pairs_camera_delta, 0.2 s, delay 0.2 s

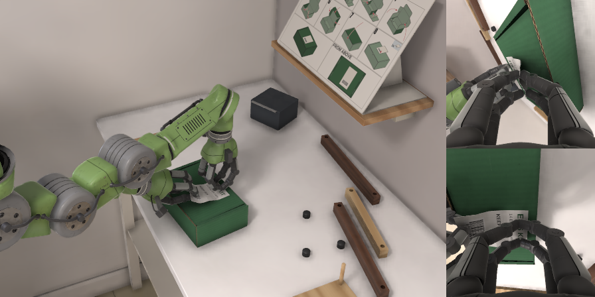R -13 94 1612, -3 82 57, 85 -28 44, 0, tips 18 -6 143, 18 3 143, -18 4 142, -18 -6 142. L -88 108 1568, 70 14 70, -65 54 54, 0, tips 18 4 147, 18 -8 147, -18 -1 144, -18 17 145. Base. Camera 1125, 0 -81 -59

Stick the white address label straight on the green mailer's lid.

R: position x=-8 y=+13 z=+3 rotation rx=-1.3 ry=-1.5 rz=+2.0 thumb thumb_x=+0 thumb_y=+27 thumb_z=-16 index index_x=+0 index_y=-37 index_z=-28 middle middle_x=+0 middle_y=-37 middle_z=-26 ring ring_x=+0 ring_y=+37 ring_z=-26 | L: position x=-1 y=+0 z=+0 rotation rx=+0.0 ry=+0.1 rz=+0.0 thumb thumb_x=+0 thumb_y=-5 thumb_z=-3 index index_x=-1 index_y=+9 index_z=-4 middle middle_x=+0 middle_y=+0 middle_z=+0 ring ring_x=-1 ring_y=+1 ring_z=+1 | base forward=+0 left=+0 turn_left=+0.0
